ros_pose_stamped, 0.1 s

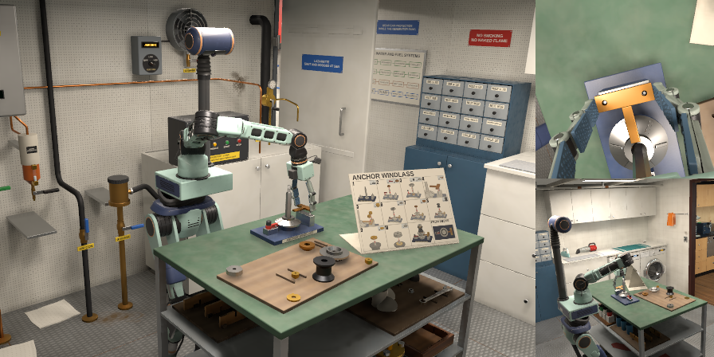R 481 238 965, 2 21 -98, 100 -2 1, 80. Base. Camera 1873 -1194 1640, -72 64 -28, 66 75 3
pose: {position: {x: 0.4808, y: 0.2376, z: 0.9649}, orientation: {x: -0.710, y: -0.696, z: -0.079, w: 0.068}}
gripper: {position: 0.0796}
base: {forward: 0.0000, left: 0.0000, turn_left: 0.000}

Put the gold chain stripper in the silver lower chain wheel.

pose: {position: {x: 0.4798, y: 0.2366, z: 0.9609}, orientation: {x: -0.711, y: -0.696, z: -0.079, w: 0.068}}
gripper: {position: 0.0698}
